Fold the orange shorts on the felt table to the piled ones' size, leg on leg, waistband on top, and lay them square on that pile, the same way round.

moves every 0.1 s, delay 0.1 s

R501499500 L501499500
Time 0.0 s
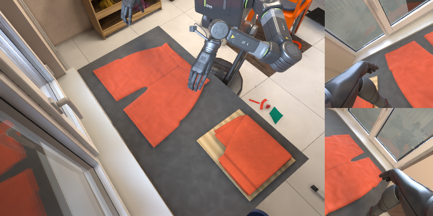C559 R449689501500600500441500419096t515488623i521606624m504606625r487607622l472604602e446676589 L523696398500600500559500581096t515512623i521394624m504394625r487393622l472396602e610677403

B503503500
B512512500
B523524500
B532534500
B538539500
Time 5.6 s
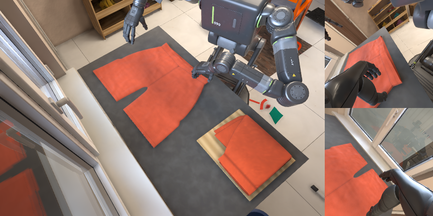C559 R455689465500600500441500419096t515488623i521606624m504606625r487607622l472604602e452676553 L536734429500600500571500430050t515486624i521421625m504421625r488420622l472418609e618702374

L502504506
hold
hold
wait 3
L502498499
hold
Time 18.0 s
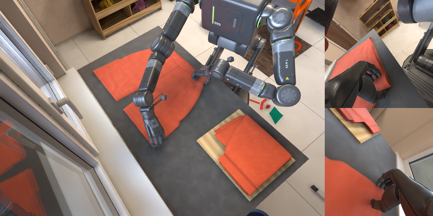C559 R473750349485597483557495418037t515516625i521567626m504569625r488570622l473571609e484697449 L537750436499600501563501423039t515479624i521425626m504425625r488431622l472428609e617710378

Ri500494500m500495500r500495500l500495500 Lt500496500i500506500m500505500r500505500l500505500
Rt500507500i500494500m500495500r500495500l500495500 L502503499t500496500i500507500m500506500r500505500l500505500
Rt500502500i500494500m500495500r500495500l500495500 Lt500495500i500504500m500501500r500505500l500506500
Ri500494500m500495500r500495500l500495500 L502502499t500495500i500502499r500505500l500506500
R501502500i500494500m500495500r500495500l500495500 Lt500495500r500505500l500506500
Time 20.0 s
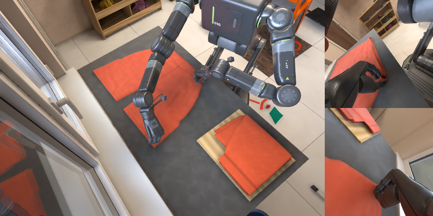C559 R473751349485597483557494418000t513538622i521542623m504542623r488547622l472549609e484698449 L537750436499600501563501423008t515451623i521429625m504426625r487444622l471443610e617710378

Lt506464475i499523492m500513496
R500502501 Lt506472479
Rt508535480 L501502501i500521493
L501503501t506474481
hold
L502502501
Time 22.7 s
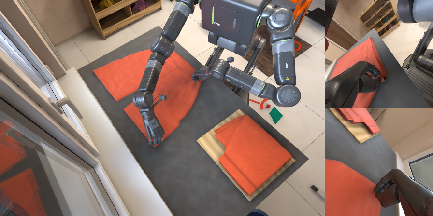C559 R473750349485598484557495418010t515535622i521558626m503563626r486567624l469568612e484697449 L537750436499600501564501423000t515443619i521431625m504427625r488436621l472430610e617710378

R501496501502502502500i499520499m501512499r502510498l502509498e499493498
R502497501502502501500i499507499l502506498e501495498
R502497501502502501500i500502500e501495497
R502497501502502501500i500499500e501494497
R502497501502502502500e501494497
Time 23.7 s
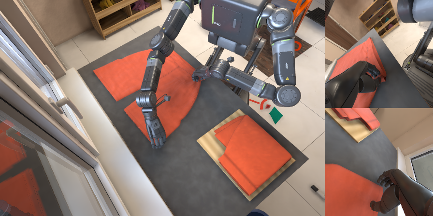C559 R474748349480598492550504414055t515512624i521582625m504581626r488583621l472585609e484692447 L537750436499600501564501423000t515443619i521431625m504427625r488436621l472430610e617710378

R501501502e500494498
R500502502e500496498
R500502501e502498498
R501502501e502499498
R500502501e502499498
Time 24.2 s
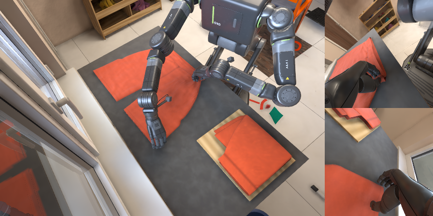C559 R474749349479597494550505413055t515512624i521582625m504581626r488583621l472585609e484690447 L537750436499600501564501423000t515443619i521431625m504427625r488436621l472430610e618710378

R501503502e501500498
R500503502e502499498
Re502499498
hold
hold
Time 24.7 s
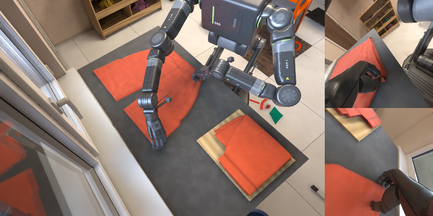C559 R474750349479597493550505413055t515512624i521582625m504581626r488583621l472585609e484690447 L537750436499600501564501423000t515443619i521431625m504427625r488436621l472430610e618710378

R500501502
R500502502
R500502502501500500500
Ri501500500
R500503502
hold
Ri501500501
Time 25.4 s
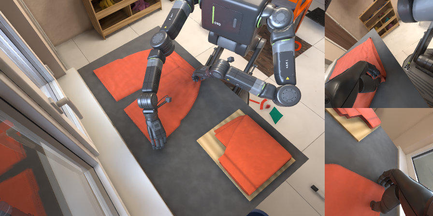C559 R474750349479598493550504413054t515512624i521581625m504581626r488583621l472585609e485690446 L537750436499600501564501423000t515443619i521431625m504427625r488436621l472430610e618710378

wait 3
Ri501501500
hold
R499503503i501502500
hold
hold
Rt500505500i500495500m500494500r500495500l500493500
R499503504500500500500
R498503506499501499500t500505500m500494500r500495500l500494500
R496503508t500504500i500495500m500494500r500495500l500494500
R496502508500500500500t500504500m500494500r500495500l500494500
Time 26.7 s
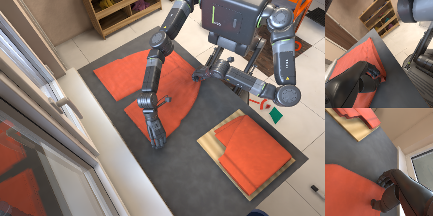C559 R474750349480598492549502413046t515517624i521580625m504575626r488577621l472578609e482691449 L537750436499600501564501423000t515443619i521431625m504427625r488436621l472430610e618710378

R497502507t500504500i500495500m500494500r500495500l500494500
R497502506t500504500i500495500m500494500r500495500l500494500
R497502506t500504500i500495500m500494499r500495500l500495500
R497503506t500504500i501495500m500494499r500495500l500495500
R497503506t500504500i501495500m500494500r500495500l500495500
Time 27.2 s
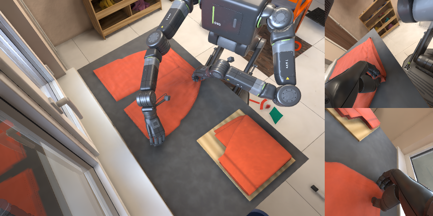C559 R473750351481598491550502413034t515522624i520576626m504566625r488569621l472568609e479692451 L537750436499600501564501423000t515443619i521431625m504427625r488436621l472430610e618710378

R496503507t500504500i501494500m500495500r500495500l500495500
R496503507501500500500t500504500m500495500r500495500l500495500
R496503507t500504500i500494500m500494500r500495500l500495500
R497503506t500504500i500494500m500495500r500495500l500495500
R497503507t500505500i500493500m500494500r500495500l501495500
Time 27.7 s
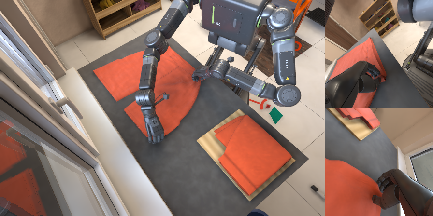C559 R472750353481598491550501413022t515528624i521573626m504559626r488562622l472561609e477693453 L537750436499600501564501423000t515443619i521431625m504427625r488436621l472430610e618710378

R496503507t500505500i500493499m500493499r500495500l501495500
R496503507t500505500i500492499m500493499r500495500l500495500
R496503506t499505500i500493500m500492499r500495500l500496500
R497502505t499505500i500495500m500493499r500495500l500496500
Rt500505500i500494500m500493499r500495500l500495500
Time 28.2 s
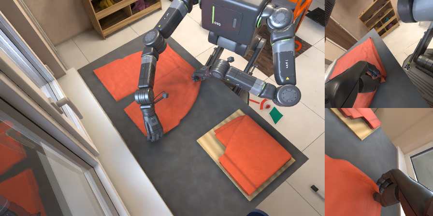C559 R471750354481598491550502413009t515534625i521564626m503553627r488554622l472553609e475693455 L537750436499600501564501423000t515443619i521431625m504427625r488436621l472430610e618710378

Rt500506500i500493500r500495500
R498503503t500507499i500493499m501495498r500495500
Rt500508499i500492499
Rt500505499i500492499
Rt500504499
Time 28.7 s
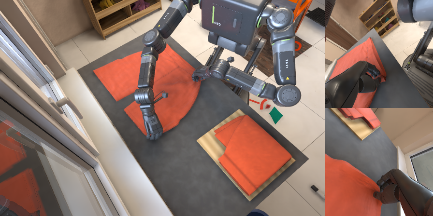C559 R471750355481598491550502413002t515537626i521558626m504550627r488547622l472549609e474693455 L537750436499600501564501423000t515443619i521431625m504427625r488436621l472430610e618710378

Ri500491499
Ri500491498
Ri500490498
Rt501522492i499488495m501493496
Rt504538482i498480491m501488494
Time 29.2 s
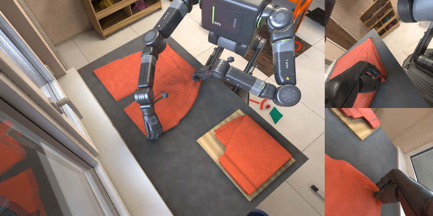C559 R471750355481598491550502413001t516536626i522553626m504550627r488547622l472549609e475693455 L537750436499600501564501423000t515443619i521431625m504427625r488436621l472430610e618710378

Rt507550470i497474486m502485491
Rm501485491
Rt507548471
hold
hold
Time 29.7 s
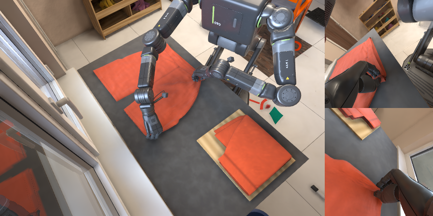C559 R470750355481598491550502413000t515540625i521554626m504549626r488547622l472549609e474693455 L537750436499600501564501423000t515443619i521431625m504428625r488436621l472430610e618710378

R499499503 L501501501
R499495503 L501498502
R498489504500499500500 L501495502499499499500
R498483504 L500492503
R498478505499498500500t505540477i498475488m501486492 L500490503
R498475505t503533484i498480491m501489494 L499488504500499500500
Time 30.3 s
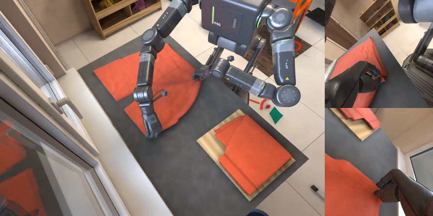C559 R470746356481598492551502414000t516540625i521554627m504549626r488547622l472549609e471692457 L537748436500600500564500424000t515443619i521431625m504429624r487433621l472430610e616710378

R497475506499498499500t502526489i499484493m501491495 L499488504
R496475506t502525490i498485494 L498488504500498499500
R496476506499498499500 L498488504
R496477507 L498488504
R496478508500498500500 L498488505500499500500
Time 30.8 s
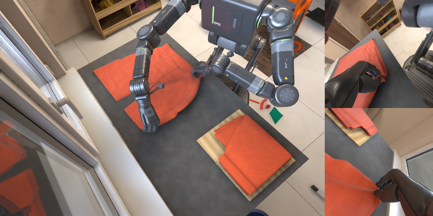C559 R468735358482598489553500415000t517540625i522555627m505549626r488547622l472549609e467688460 L536743437501600500566499425000t515443619i521431625m504429624r487433622l472430610e613708377

R495478509500498500500 L498489505500498500500
R494478509500498500500 L497489505
R493479510500498500500 L497489505499498500500
R493479511500498500500 L496489506
R493479512500498500500e490490508 L496490507500498500500
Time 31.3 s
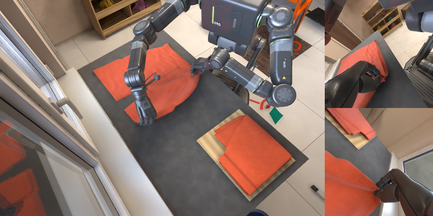C559 R465725362482598489556501417000t517540625i522555627m505549626r488547622l472549609e463684464 L534738439501600499568499427000t515443619i521431625m504429624r487433622l472430610e609706376

R492479513500498500500e490489508 L496490507
R491480513500497500500 L496490507500498500500
R491480513 L496490507
R491481513500498500500 L496491507500498500500
R491482512500498500500 L496491507
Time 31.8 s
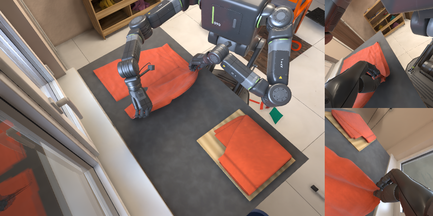C559 R461715368483598488559500419000t517540625i522555627m505549626r488547622l472549609e458680468 L532733442501600499570499429000t515443619i521431625m504429624r487433622l472430610e603705376

R493484511 L497492506500498500500
R494487509500498500500 L498493505
R496490507 L499494504
L499496502
R500497502
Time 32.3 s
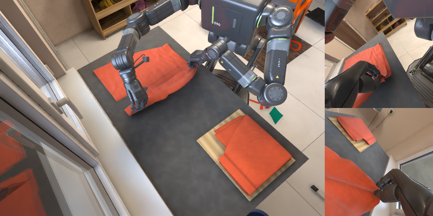C559 R458709373483598487561500421000t517540625i522555627m505549626r488547622l472549609e456678471 L530730445501600500571499430000t515443619i522431625m504429624r487433622l472430610e600705377

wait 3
R501499501
hold
L502500501
hold
hold
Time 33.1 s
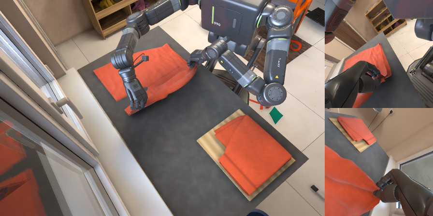C559 R458709373483598487561500421000t517540625i522555627m505549626r488547622l472549609e456678471 L531730445501600500571499430000t515443619i522431625m504429624r487433622l472430610e600705377

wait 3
B500498498
B499490489
B497476475
B494461460
B492450449
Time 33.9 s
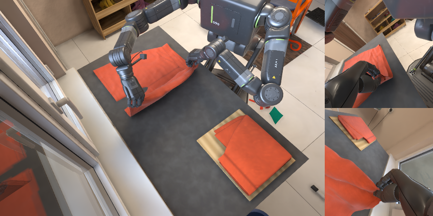C559 R449709382482598489558501418000t517540625i522555627m505549626r488547622l472549609e448678485 L525730450501600500568500427000t515443619i521431625m504429624r487433622l472430610e586705382

B491443443
B491443442
B492450448
B494460459
B497474473
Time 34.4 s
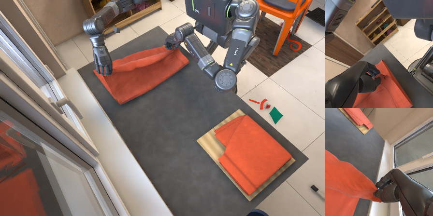C559 R409709432481598491540500408000t517540625i522555627m505549626r488547622l472549609e431678530 L497730484501600499552498415000t515442619i522431625m503429624r487432622l472430610e547705402

B499489488
hold
hold
hold
hold
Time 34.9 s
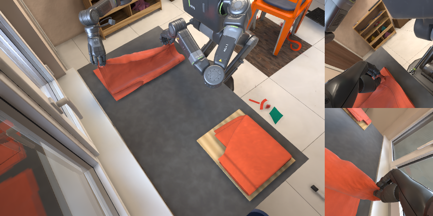C559 R406709439480598493538501407000t517540625i522555627m505549626r488547622l472549609e430678534 L495730488501600500550499413000t515442619i522431625m503429624r487432622l472430610e543705404

hold
hold
hold
hold
hold
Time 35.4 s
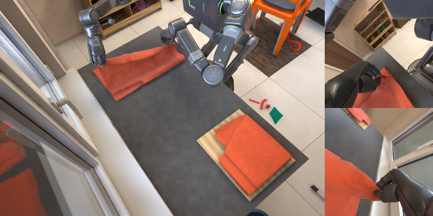C559 R405709440480598492537500407000t517540625i522555627m505549626r488547622l472549609e430678535 L494730489501600499550499413000t515442619i522431625m503429624r487432622l472430610e543705405

hold
R503498499500499500500 L502499499
R505498496 L503499498500499500500
R507498492500498500500 L505499496
R509498490500497500500 L506499494500498500500
R511498488500495500500 L507499493500498501500
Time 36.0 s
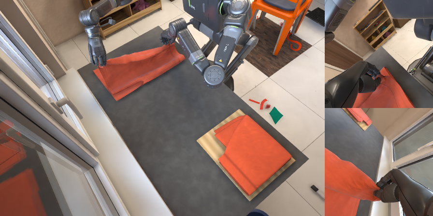C559 R406709438481598492539500408000t517540625i522555627m505549626r488547622l472549609e430678532 L495730488501600499551499414000t515442619i522431625m503429624r487432622l472430610e545705403

R512498487500495500500 L508499493500498501500
R512498486500495500500 L508499492500498500500
R512498486500496500500 L508499492500497500500
R512498486499496500500 L508499492
R513498486499495500500 L508499493500498501500
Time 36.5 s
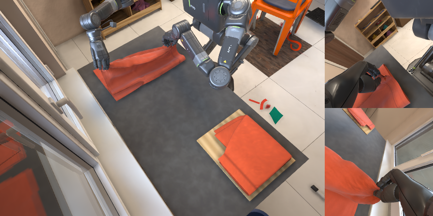C559 R411709431482598491546500411000t517540625i522555627m505549626r488547622l472549609e433677525 L498730484501600499554499416000t515442619i522431625m503429624r487432622l472430610e551704401

R511498488500495500500 L507499493500498500500
R511498489500496501500 L506499494501498500500
R508499491500497501500 L505499495500498500500
R506499494 L504499497
hold
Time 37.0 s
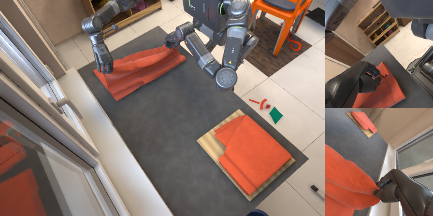C559 R416709425482598489552500415000t517540625i522555627m505549626r488547622l472549609e436676519 L501730481500600500557500418000t515442619i522431625m503429624r487432622l472430610e556704399

R502498500
hold
hold
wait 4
R501496500 L502498500
R502492499 L502496499
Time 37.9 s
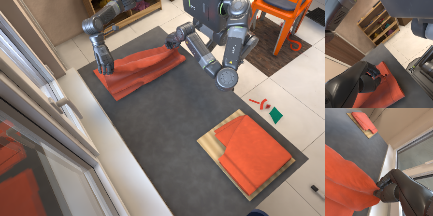C559 R416709424482598489552500415000t517540625i522555627m505549626r488547622l472549609e436676519 L501730480500600500557500418000t515442619i522431625m503429624r487432622l472430610e556704399

R503487498 L503494498500499500500
R504484497500501499500 L504492497
R504482496 L505491496501499500500
R506481495500501500500 L505490495500499501500
R507481494500501500500 L505490495500498500500
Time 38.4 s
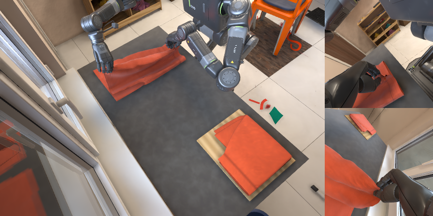C559 R418703422483598489552500414000t517540625i522555627m505549626r488547622l472549609e437672516 L503727478500600500558500418000t515442619i522431625m503429624r487432622l472430610e559701397

R508482494500502500500 L505490496
R508484493 L504490496500499500500
R509485491499502500500 L504489496500499500500
R511486489 L505489496
R511488489500502500500 L505490496500498500500
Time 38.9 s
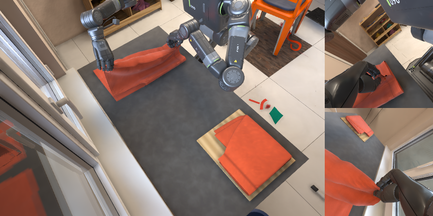C559 R421695418483598490549499413000t517540625i522555627m505549626r488547622l472549609e440668512 L505723476500600500560500420000t515442619i522431625m503429624r487432622l472430610e561698395

R511488489e510487488 L504491496
R510490490500501501500 L504492496
R508492492 L503493497
R506495495500501500500 L502494499500499500500
R503497498
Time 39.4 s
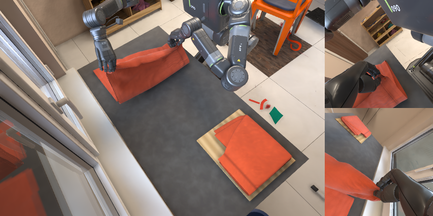C559 R426691413482598490548500412000t517540625i522555627m505549626r488547622l472549609e444664507 L506719473500600500561500421000t515442619i522431625m503429624r487432622l472430610e563696394

L501498501
hold
R501498502
hold
hold
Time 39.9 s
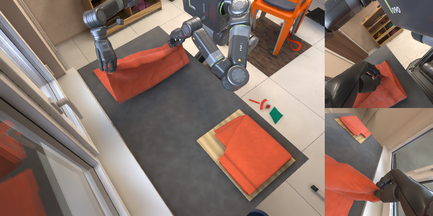C559 R426690412482598490547500412000t517540625i522555627m505549626r488547622l472549609e444663507 L507718473500600500562501421000t515442619i522431625m503429624r487432622l472430610e563695394

hold
hold
L499499502
hold
hold
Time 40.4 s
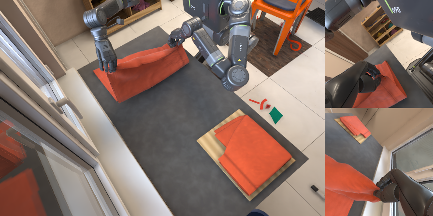C559 R426690412482598490547500412000t517540625i522555627m505549626r488547622l472549609e444663507 L507719473500600501562501421000t515442619i522431625m503429624r487432622l472430610e563696394

hold
hold
hold
hold
hold
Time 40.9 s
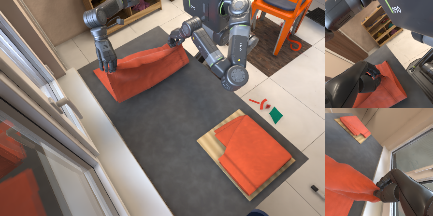C559 R426691412482598490547500412000t517540625i522555627m505549626r488547622l472549609e444663507 L506719473500600500562501421000t515442619i522431625m503429624r487432622l472430610e563696394

hold
hold
R499500503 L500500502
R497502506 L499501503
R494504509 L498503505500501500500
R492506511 L497504506
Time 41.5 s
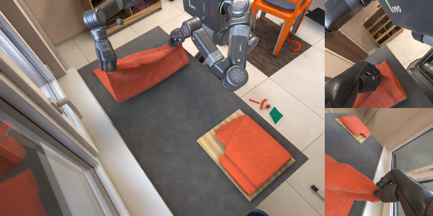C559 R425692413482598490547500412000t517540625i522555627m505549626r488547622l472549609e443664509 L506719474500600501561501421000t515442619i522431625m503429624r487432622l472430610e562696394

R491508513499499500500 L496505507
R490510514 L496505507
R490511514 L496505507499501500500
R490512513500499501500 L496505507
R491512512 L496506507
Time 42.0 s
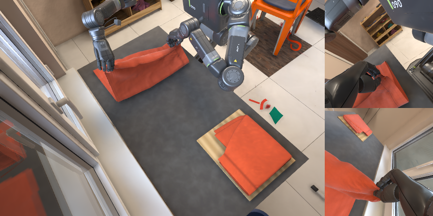C559 R421697419482598489548500412000t517540625i522555627m505549626r488547622l472549609e438669515 L504722477500600500560500420000t515442619i522431625m503429624r487432622l472430610e558698396

R492512512500499500500 L496506507500501500500
R493513512 L496506507
R492513512500499500500 L496506507
R492514512500499500500 L496506507
R491513512499498499500 L496505507500501501500
